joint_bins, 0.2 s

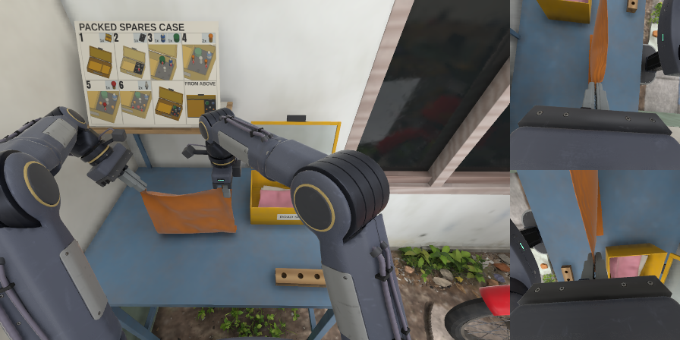R joints -46 50 -14 62 -6 81 -53, 490 84 226, 1 0 -100, 100 0 1, 2. L joints -4 27 -36 69 24 92 -120, 490 331 250, 1 -48 -87, -100 0 -1, 2. Torso joints 475. Base. Head 0 41. Camera 57 2 696, 75 0 -66, 0 -100 0

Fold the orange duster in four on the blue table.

119 122 122 149 132 115 131 0 126 119 127 148 124 117 122 13 129 128 128 128 128 128
